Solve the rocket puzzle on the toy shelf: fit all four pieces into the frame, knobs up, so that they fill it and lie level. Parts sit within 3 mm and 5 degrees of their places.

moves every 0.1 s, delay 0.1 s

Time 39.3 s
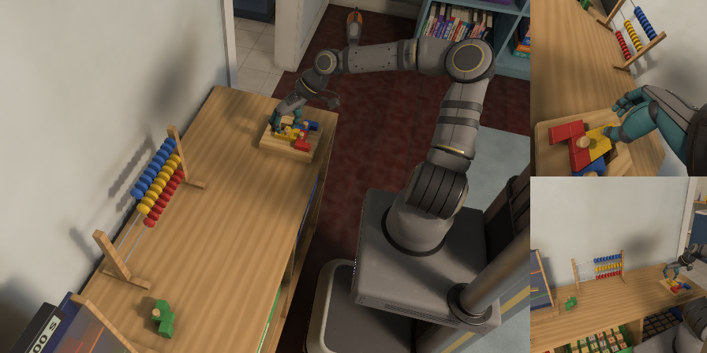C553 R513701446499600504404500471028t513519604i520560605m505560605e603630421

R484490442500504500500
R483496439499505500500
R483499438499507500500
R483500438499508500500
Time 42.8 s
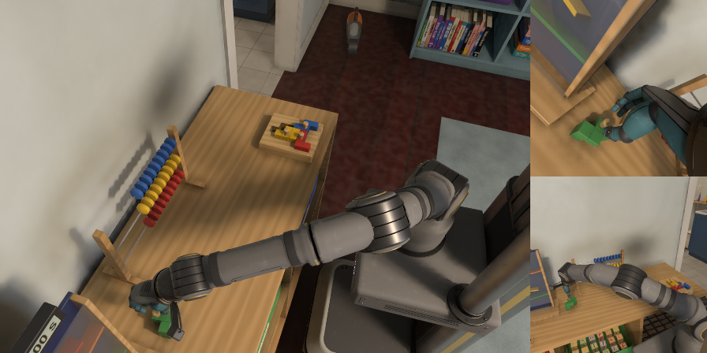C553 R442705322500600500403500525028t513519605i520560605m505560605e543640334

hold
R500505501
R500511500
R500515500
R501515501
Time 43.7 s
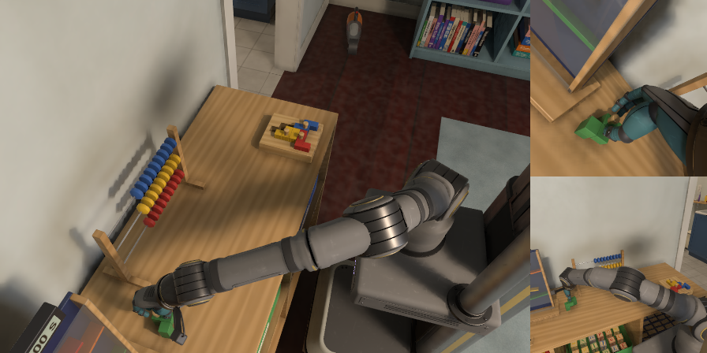C553 R443711322500600500403500525028t513519605i520560605m505560605e543642333

Rt500506500i500495500m500495500
hold
Rt500505500i500495500m500495500
Rt500504500i500495500m500495500
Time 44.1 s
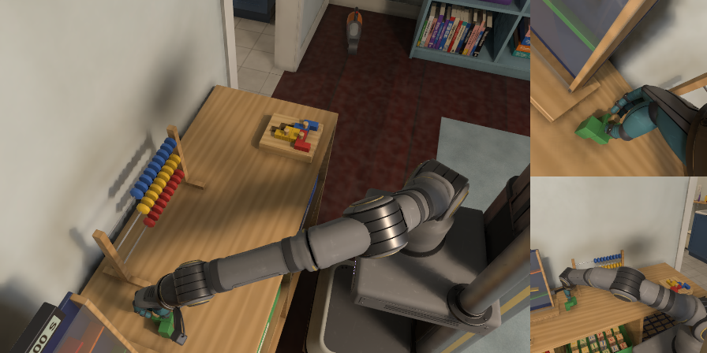C553 R443711322500600500403500525019t513524605i520556605m505555605e543642333

Rt500504500i500495500m500495500
Rt500504500i500495500m500495500
R500500501t500505500i500495500m500495500
Rt499500500i500495500m500500499
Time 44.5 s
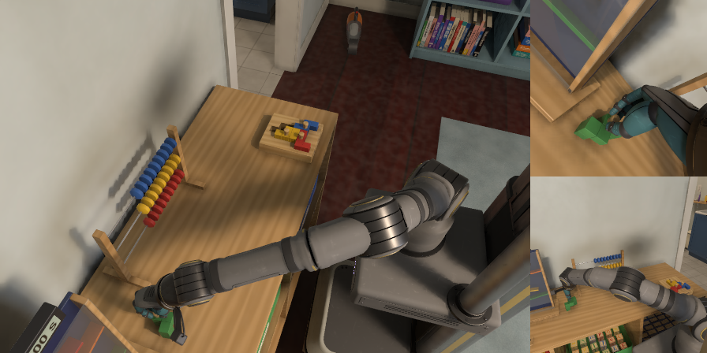C553 R443711322500600500403500525010t513527605i520550605m505551606e543642333

R500501501t500501500i500497500m500499500
R500502501t500506498i499498499m500497498
Rt501511496i499498498m500495498
Rt501509497
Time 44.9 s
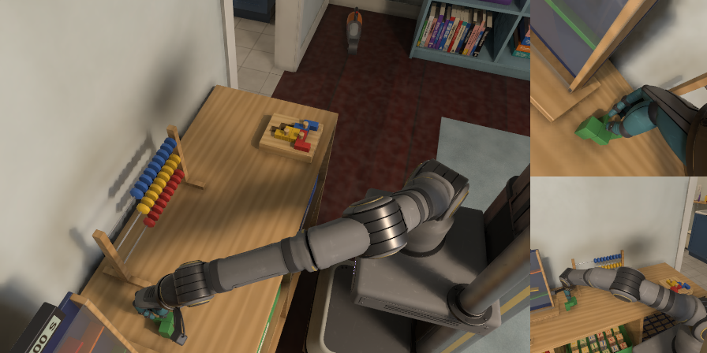C553 R443711322500600500403500525007t513528605i520547605m505549605e543642333

Ri500497499
hold
hold
Rt500507498i499497499m499495498
hold
R500501500
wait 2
R501492501t501509498
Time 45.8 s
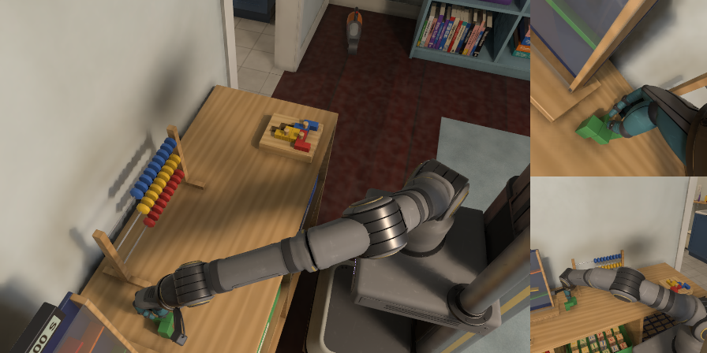C553 R443711321500600500403500525005t513530604i520547605m505549605e543642333

R501482501
R502466505500501500500t501508498
R504455510500502500500t500507498
R510454523500505500500t500506498m500496499
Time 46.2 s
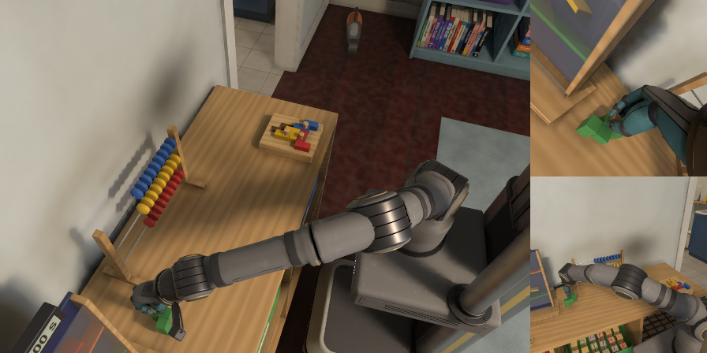C553 R443703322500600500403500525005t513530604i520548605m505549605e544640334

R517460536500509500500
R523474548500513500500
R527487556500518500500
R529496560500521499500e521484501
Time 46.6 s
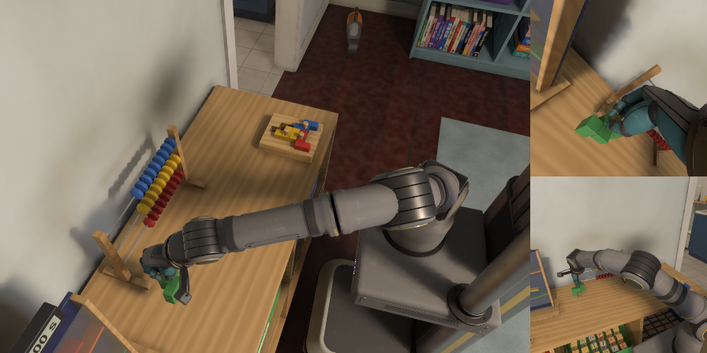C553 R450690336499600500407500537005t513530604i520548605m505549605e551629338

R530499561500524499500e518489499
R529499561501525499500
R529499561501526500500t499506498
R529500562501525500500
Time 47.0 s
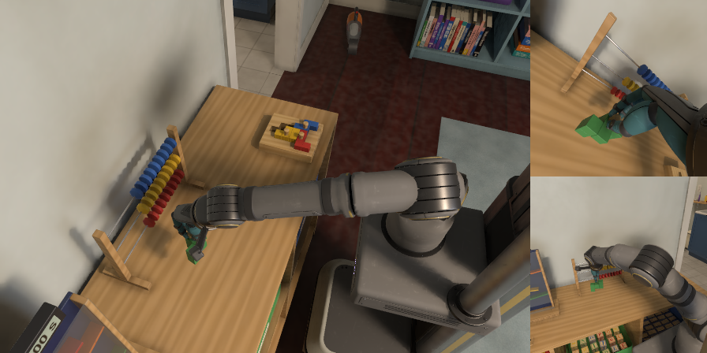C553 R461690359500600500423500564005t513530604i520547605m505549605e558623338

R530500562500525500500
R530500562500526499500
R529500561500526499500
R528500561501525499500
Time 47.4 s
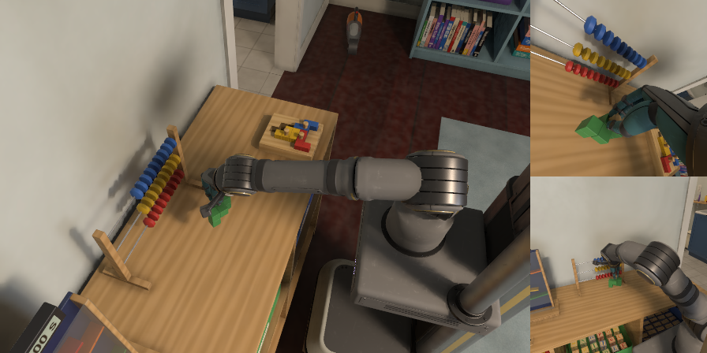C553 R472690382500600499448501585005t513530604i520547605m505549605e561621340

R529499561501525500500
R529499561501525500500
R529499561500525500500
R529500561500525499500
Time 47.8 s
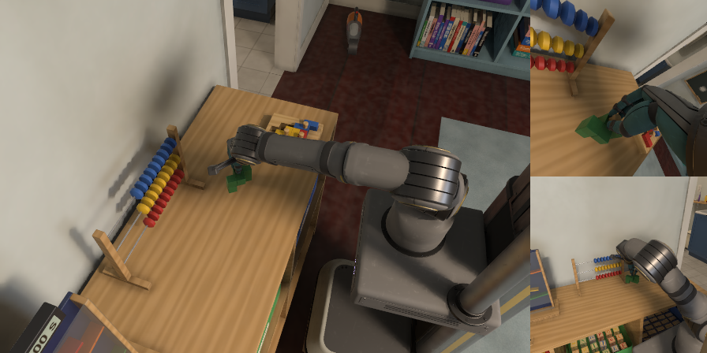C553 R483690405500600500479500598005t512530604i520547605m505549605e558621342

R529500561500525500500
R529500560501525500500
R529500560501524500500
R529500560501522499500
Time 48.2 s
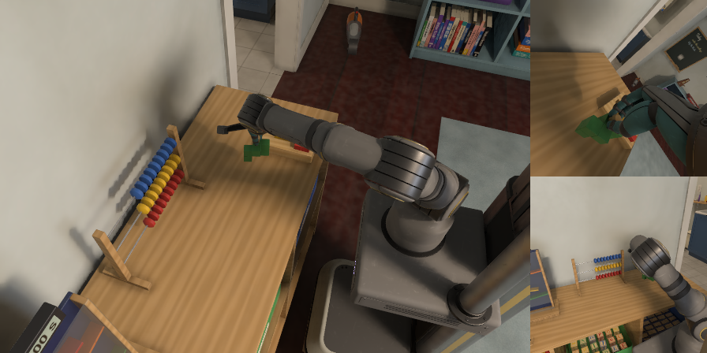C553 R495690428500600500512500599005t512530604i520547605m505549605e550623348

R529500561500519500500
R529500560500515500500
R528502557500511500500
R524505549
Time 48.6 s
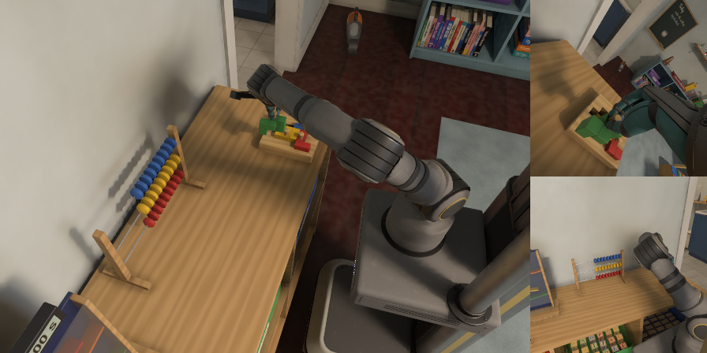C553 R506690451500600499535501594005t512530604i520547605m505549605e541626359

R518510538501502500500
R511514522
R505516509
R501512502
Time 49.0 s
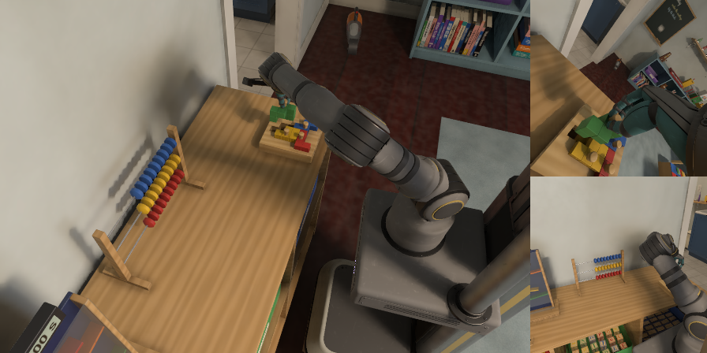C553 R512694463500600500538500592005t512530604i520547605m505549605e538628369

hold
hold
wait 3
R499500500499501500500
R499501501
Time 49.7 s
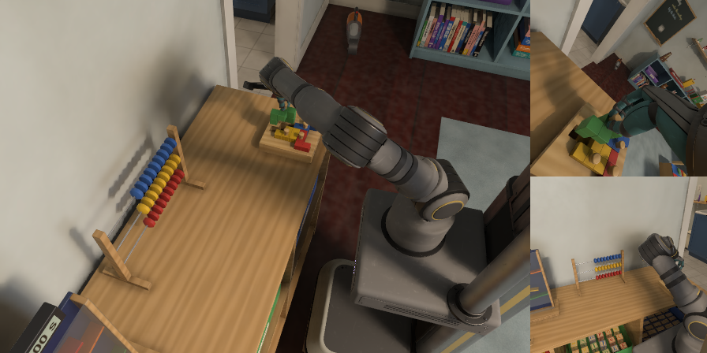C553 R512697464500600500538500593005t512530604i520547605m505549605e537629370

R499503501498501499500
R499503501498501499500
R499503501498502499500
R500504500499501500500
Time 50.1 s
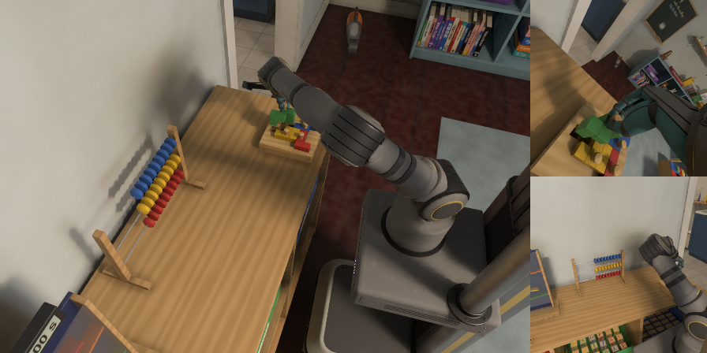C553 R512697464501600498539501592005t512530604i520547605m505549605e536629371

R500505500
R500504500
R500503500
R501503500t501506498i500498499m500495497
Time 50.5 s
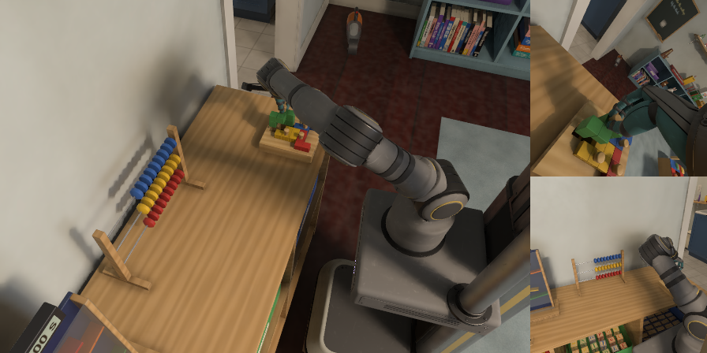C553 R511699464501600497540502592005t512530604i520547605m505549605e535630372

R501504499
R501505499
R501506499e497504497
R501506499
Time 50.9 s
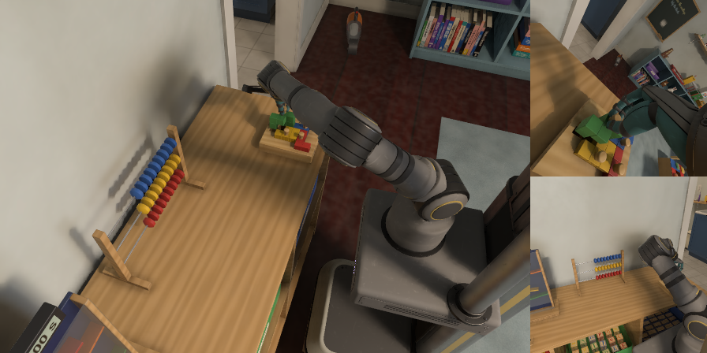C553 R512701463501600497540502592005t513530604i520547605m505548605e535630371

R500505499
R500504500
R500504500
R500504501
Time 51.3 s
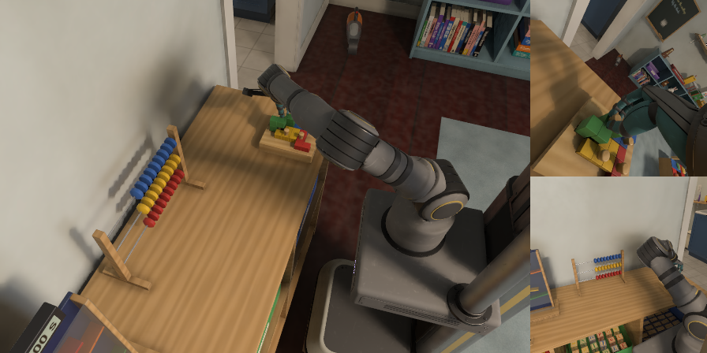C553 R512703463501600497540502592005t513530604i520547605m505548605e534632371

R500504501
R499505501
R499505501
R500505501
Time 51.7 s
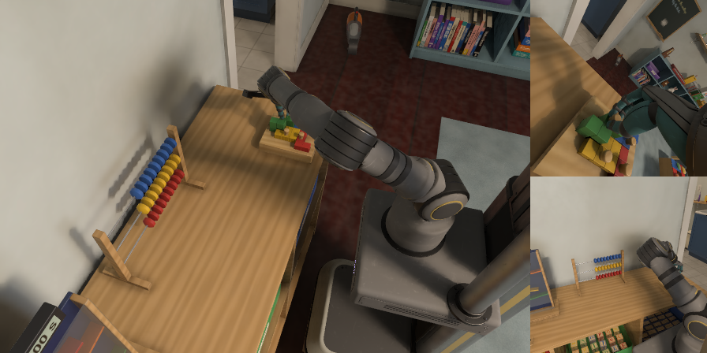C553 R512705463501600497540502592005t513530604i520547605m505548605e534633371

R500506500
R500506500
R500506500
R500506500
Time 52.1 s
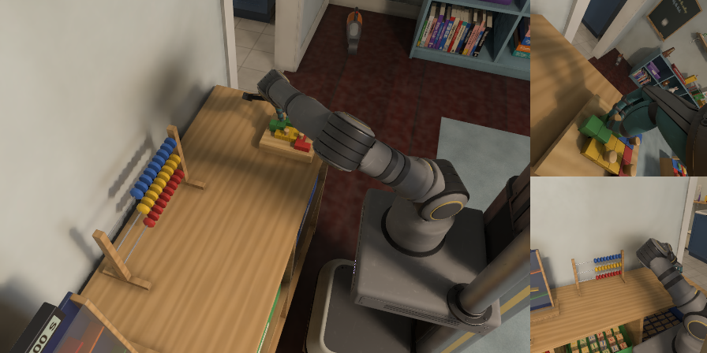C553 R512707463501600497540502592005t513530604i520547605m505548605e533633371

R500506500
R500506500
R500504501
R500502501t499506499m500496499
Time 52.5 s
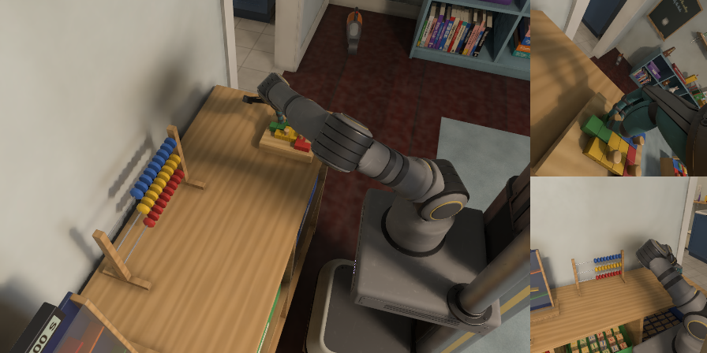C553 R512709463501600497540502592005t513530604i520547605m505548605e532634372

hold
R500500500
hold
hold
hold
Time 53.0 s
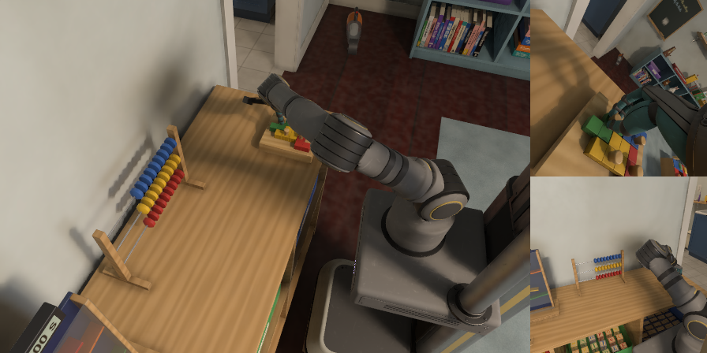C553 R512710463501600497540502592006t513529605i520548605m505549605e532635372

Rt500503499i499499500m500498499
Rt500499500i500499500m500499500
Ri500501500m500501500
Rt500498500i500502500m500502500
Rt500498500i500503500m500503500
Rt500497500i500503500m500504500
Rt500490500i500510500m500509500
Rt500488499i500510500m500511499
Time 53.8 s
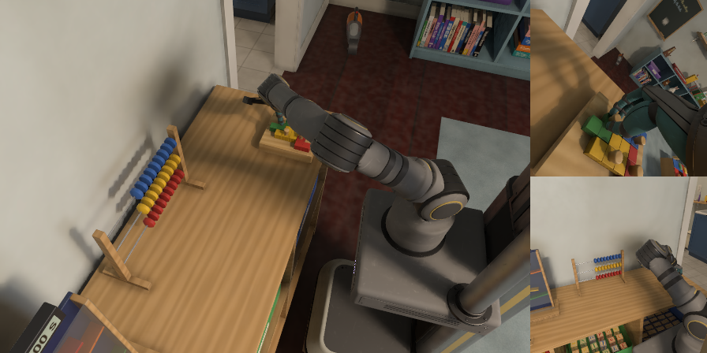C553 R512710463501600497540502592011t513527605i520551605m505552605e532635372

Rt500488499i500507500m500508500
Rt500495499m500503500
Rt500500501m500499500
hold
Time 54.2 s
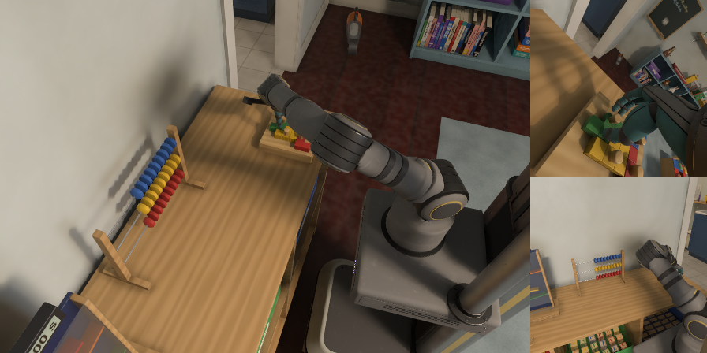C553 R512710463501600497540502592031t513516604i520559605m505561605e532635372

R500496500t500502500m500499500
R500490500t500502500
R501480500i500501500
R502470500
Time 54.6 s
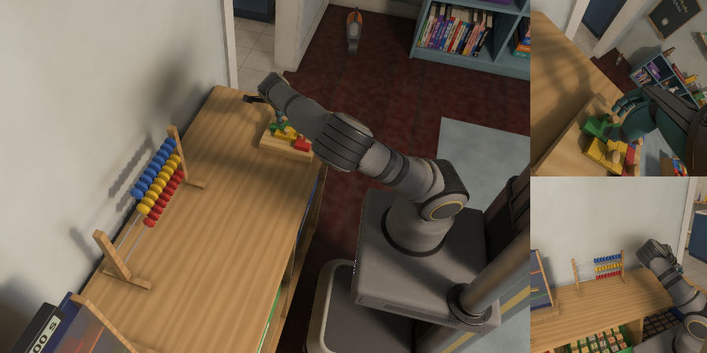C553 R512708463501600497540502592028t513518604i520559605m505560605e533634371

R504460499501500500500t500494500i500507500m500506500
R506451498t500491500i500509500m500509500
R509449497501500500500t500495500i500505500m500505500
R511454497501500501500t500492500i500507500m500507500
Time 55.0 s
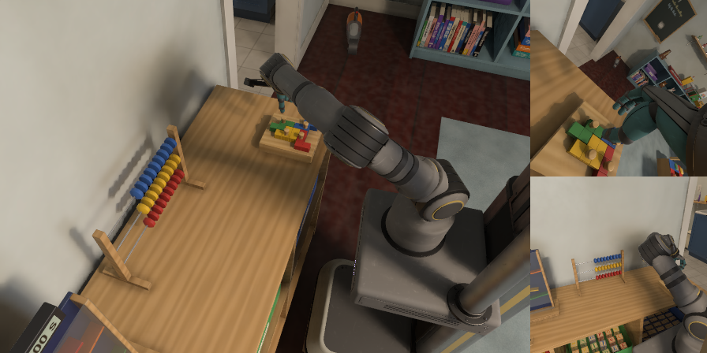C553 R513692462501600498540501592040t513513605i520566605m505566605e537628369

R511463497t500497500i500503500m500503500
R509474497501500500500t500492500i500508500m500508500
R506484498t500492500i500507500m500507500
hold
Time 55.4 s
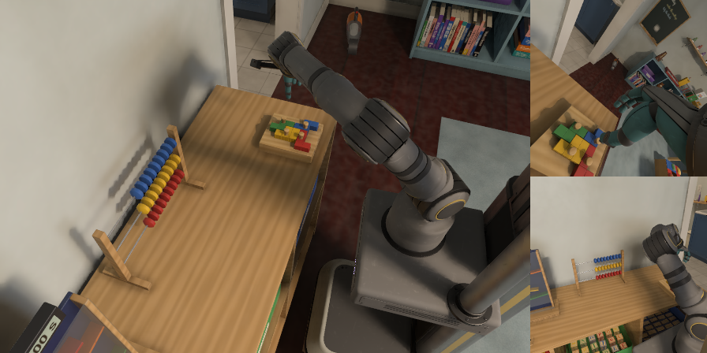C553 R517679461500600500540500592052t513507605i520572605m505572605e544622366

Rt500496500
hold
hold
hold
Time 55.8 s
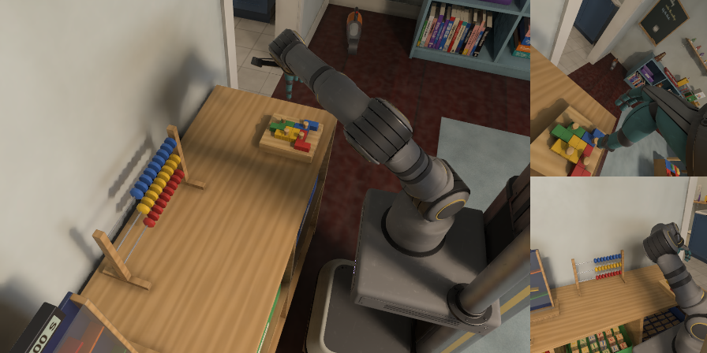C553 R518678461500600500540500592061t513502605i520576605m505576605e545621366

hold
hold
hold
hold
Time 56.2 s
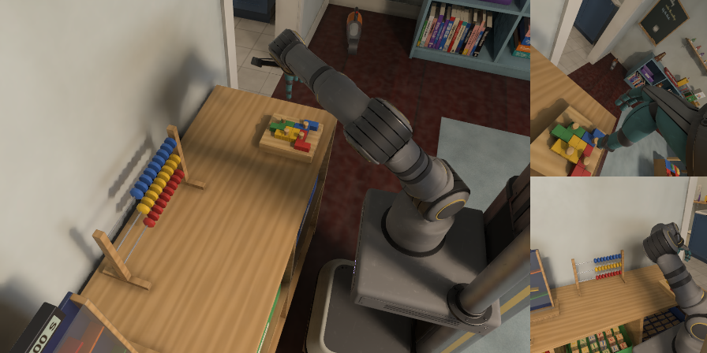C553 R518678461500600500540500592062t512502605i520576605m505576605e544621366

done
